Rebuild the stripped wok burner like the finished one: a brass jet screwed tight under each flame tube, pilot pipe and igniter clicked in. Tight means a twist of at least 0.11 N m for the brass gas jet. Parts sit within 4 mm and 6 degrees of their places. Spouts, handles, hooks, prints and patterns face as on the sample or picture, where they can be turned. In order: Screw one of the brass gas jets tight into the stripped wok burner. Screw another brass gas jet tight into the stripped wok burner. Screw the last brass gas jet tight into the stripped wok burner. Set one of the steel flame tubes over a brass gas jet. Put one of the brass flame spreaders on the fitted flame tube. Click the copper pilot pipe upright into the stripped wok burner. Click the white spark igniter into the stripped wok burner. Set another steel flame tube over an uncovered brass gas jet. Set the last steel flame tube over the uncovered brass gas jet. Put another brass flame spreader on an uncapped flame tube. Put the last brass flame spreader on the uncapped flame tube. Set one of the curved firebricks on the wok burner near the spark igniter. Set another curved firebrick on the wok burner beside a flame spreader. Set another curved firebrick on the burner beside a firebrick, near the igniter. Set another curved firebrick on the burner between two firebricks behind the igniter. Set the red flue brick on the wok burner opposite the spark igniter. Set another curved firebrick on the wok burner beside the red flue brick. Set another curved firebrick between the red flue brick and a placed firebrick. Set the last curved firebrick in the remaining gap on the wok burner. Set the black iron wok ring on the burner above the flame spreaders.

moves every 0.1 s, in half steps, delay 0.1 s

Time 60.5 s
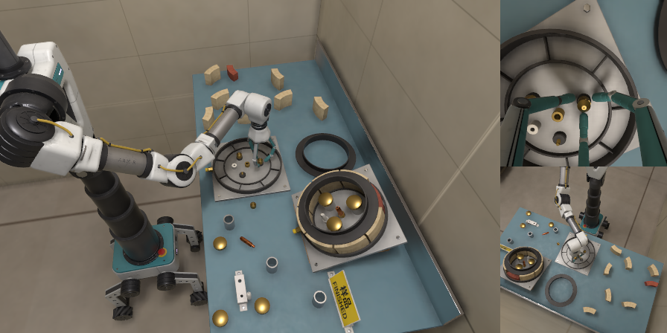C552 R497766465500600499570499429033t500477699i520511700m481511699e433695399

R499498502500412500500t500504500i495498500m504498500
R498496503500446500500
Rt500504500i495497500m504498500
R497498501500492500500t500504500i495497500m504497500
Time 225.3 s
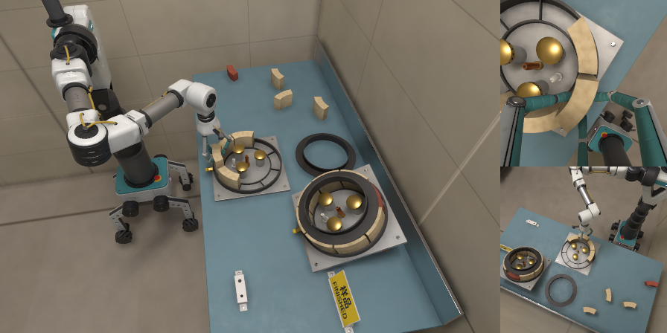C552 R452751459501600500401501486036t500471699i520510699m480510699e382662400

R496540502i484480492m517480492e505504503
R498526503e502502501
R498514503e502504501
Re498502499
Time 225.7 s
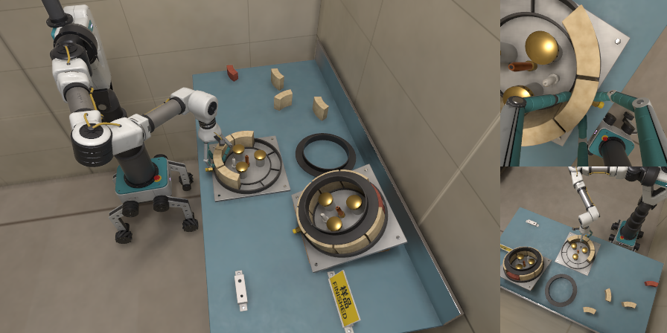C552 R452757459501600500401501486037t500471699i520509699m480510699e383662401

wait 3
Rt500514497i492490497m508489497
R497496501t500501500i500500501m500500501
Rt500499500i501500500m499500500
Rt500499500i501501500m499501500
Rt500499499i502500499m498500499
Rt500498500i502501500m498501500
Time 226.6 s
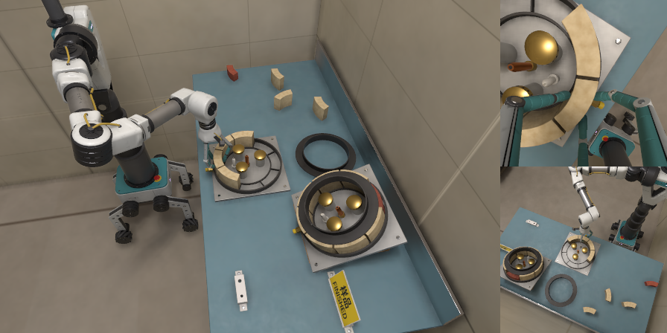C552 R452757459502600500401502486042t500468699i522511699m478511699e383662401

Rt500494500i508505500m492505500
hold
Rt500498500i506505500
R498490503t500502500m498502500
R498478503t500503500
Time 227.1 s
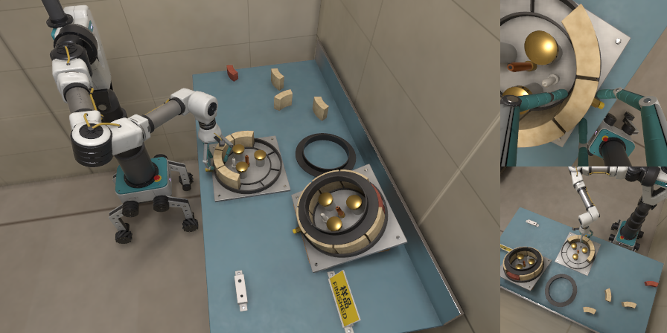C552 R452757459502600500401502486057t500463699i530516699m471516699e383662401

R498456503
R497430501
R497424501
R497436501501500503500
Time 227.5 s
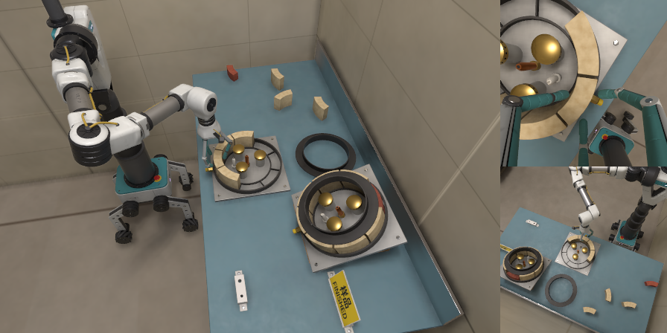C552 R452749459502600500401502486056t500465699i530517699m470517699e381661400

R499460502
hold
hold
R496496502
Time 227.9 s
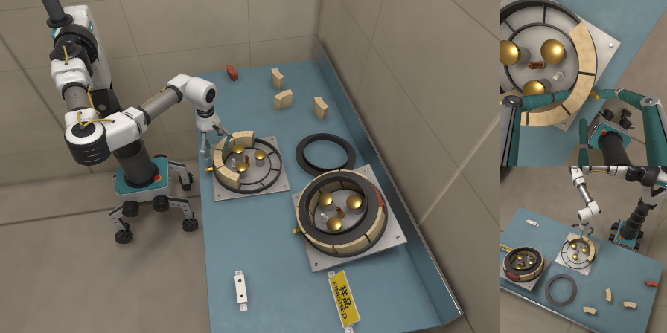C552 R452742459501600500401501486056t500465699i530517699m470517699e382660400

hold
hold
B504500504
B515498517
B530497534
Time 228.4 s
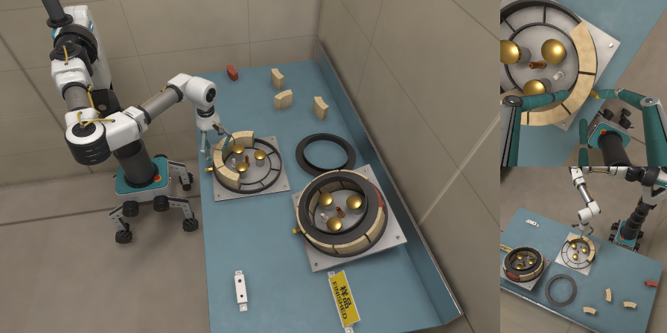C552 R453742459501600500401501486056t500465699i530517699m470517699e383660401

B543496549
B552495558
B555495561
B552496558
